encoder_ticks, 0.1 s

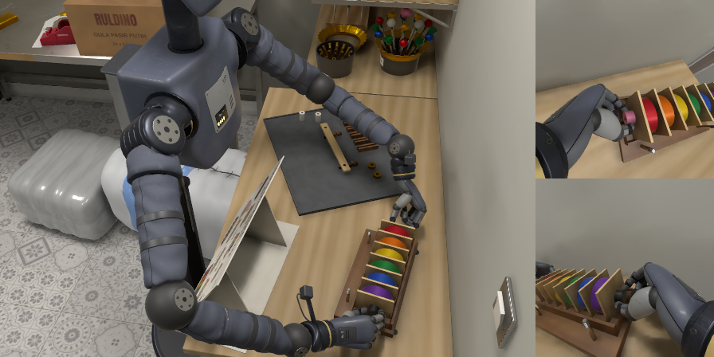R joints 43 54 -89 79 -125 -27 -118, 555 -212 67, 23 80 -55, 95 -6 32, 13, tips 15 27 124, 15 67 125, 7 44 74, -10 40 66, -21 39 60. L joints 38 28 -50 74 72 -50 41, 573 65 67, -31 -71 -64, -92 5 38, 11, tips 15 -28 125, 15 -66 126, 6 -43 74, -10 -40 66, -22 -39 59. Torso joints 845. Base. Camera 595 -914 1170, -27 67 -69, 94 33 -4
2538,2663,1031,2941,621,1742,703,13,15,27,124,15,67,125,7,44,74,-10,40,66,-21,39,60,2476,2367,1477,2885,2872,1482,2512,11,15,-28,125,15,-66,126,6,-43,74,-10,-40,66,-22,-39,59,845,0,0,2048

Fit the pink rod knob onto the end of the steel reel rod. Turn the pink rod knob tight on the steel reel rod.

2613,2673,961,2964,599,1818,822,0,17,49,117,18,48,118,7,44,71,-10,40,63,-20,39,57,2389,2401,1495,2975,2786,1665,2456,0,18,-50,117,19,-43,117,6,-43,71,-10,-40,63,-21,-40,57,844,0,0,2048
